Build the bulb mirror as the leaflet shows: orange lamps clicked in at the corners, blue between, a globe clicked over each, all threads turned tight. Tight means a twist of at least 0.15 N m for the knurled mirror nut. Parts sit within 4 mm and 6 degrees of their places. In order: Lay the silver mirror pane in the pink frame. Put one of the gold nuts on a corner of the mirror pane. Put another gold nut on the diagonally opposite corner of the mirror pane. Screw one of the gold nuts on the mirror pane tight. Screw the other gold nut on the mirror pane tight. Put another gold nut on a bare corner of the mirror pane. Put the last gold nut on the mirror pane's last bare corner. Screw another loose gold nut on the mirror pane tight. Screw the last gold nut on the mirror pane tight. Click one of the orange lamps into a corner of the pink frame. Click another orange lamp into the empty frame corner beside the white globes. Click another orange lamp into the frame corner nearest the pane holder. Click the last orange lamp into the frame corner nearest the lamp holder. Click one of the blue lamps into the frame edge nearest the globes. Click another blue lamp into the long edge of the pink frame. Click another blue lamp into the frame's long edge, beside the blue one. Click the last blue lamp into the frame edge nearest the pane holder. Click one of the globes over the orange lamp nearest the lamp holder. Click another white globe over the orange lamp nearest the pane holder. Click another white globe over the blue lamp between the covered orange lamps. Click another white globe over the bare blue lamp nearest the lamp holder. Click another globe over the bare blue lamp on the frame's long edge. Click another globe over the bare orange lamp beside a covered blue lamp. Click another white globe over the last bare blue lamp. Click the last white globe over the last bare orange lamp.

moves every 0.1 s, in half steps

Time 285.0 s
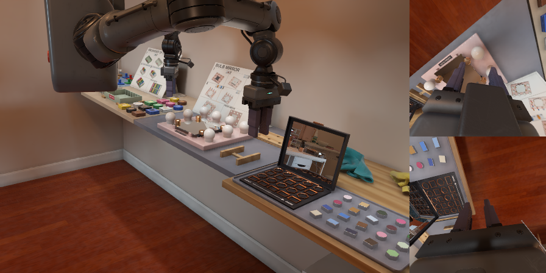C520 R545583479500600500421500439030e502502421 L468600656501600500510500599056e400519678

hold
hold
hold
hold
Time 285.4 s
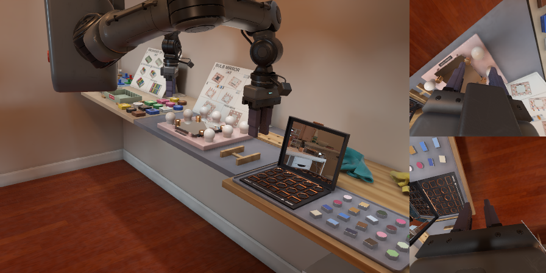C520 R545583479500600500421500439030e502502421 L468601656501600500510500599056e400519678

hold
hold
hold
hold
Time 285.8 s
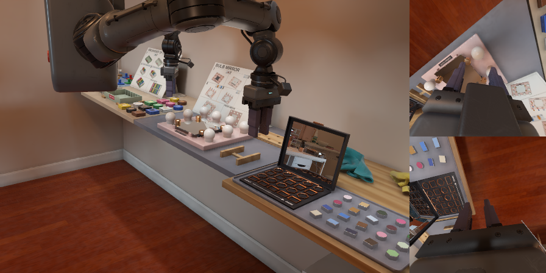C520 R545583479500600500421500439030e502502421 L468601656501600500510500599056e400519678

done
